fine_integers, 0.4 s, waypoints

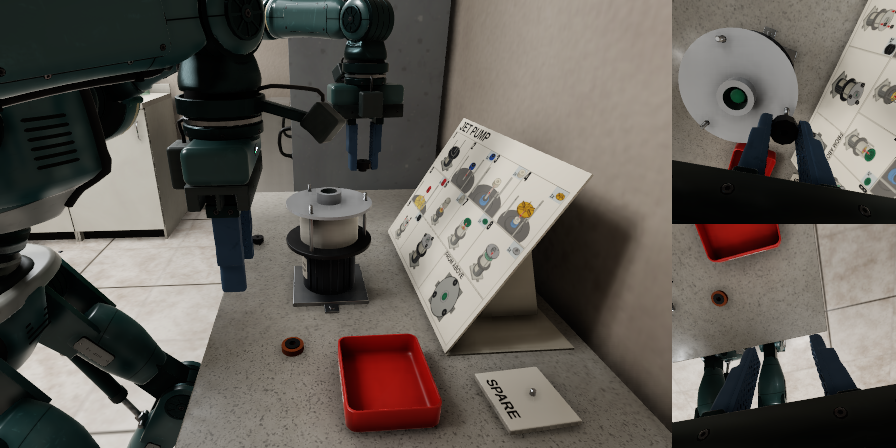R 392 -267 217, 0 1 -100, 1 -100 -1, 50. L 549 39 230, 0 0 -100, 99 14 0, 24. Base. Camera 462 -614 404, 6 92 -40, 100 -6 0
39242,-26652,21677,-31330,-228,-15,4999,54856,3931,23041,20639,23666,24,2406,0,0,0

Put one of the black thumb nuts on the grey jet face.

39233,-26629,21666,-31324,-230,-11,4999,55371,3358,22892,19801,24346,67,0,8,3,0
